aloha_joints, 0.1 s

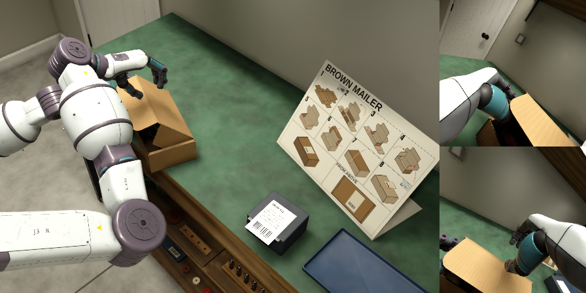R joints 78 22 -61 111 6 -103 70, 758 4 1070, 33 -9 -94, 91 -23 34, 42, tips 21 27 153, 30 89 155, 6 90 155. L joints 32 21 -20 111 -11 -44 107, 795 135 968, 71 -60 -36, -67 -74 -9, 0, tips 23 -48 153, 31 -68 155, 6 -64 155. Torso joints 501. Base. Camera 243 -848 1866, 46 50 -73, 73 -69 -1
[0.556, 0.359, -0.345, 1.931, -0.193, -0.764, 1.862, 0.00, 0.023, -0.048, 0.153, 0.031, -0.068, 0.155, 0.006, -0.064, 0.155, 1.354, 0.384, -1.067, 1.939, 0.103, -1.799, 1.225, 0.35, 0.021, 0.027, 0.153, 0.030, 0.089, 0.155, 0.006, 0.090, 0.155, 0.501, 0.000, 0.000, 0.000]

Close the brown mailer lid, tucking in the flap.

[0.559, 0.362, -0.349, 1.926, -0.185, -0.764, 1.858, 0.00, 0.023, -0.071, 0.144, 0.029, -0.054, 0.149, 0.007, -0.058, 0.152, 1.330, 0.347, -1.091, 1.929, 0.040, -1.875, 1.283, 0.36, 0.021, 0.027, 0.153, 0.030, 0.089, 0.155, 0.006, 0.090, 0.155, 0.501, 0.000, 0.000, 0.000]
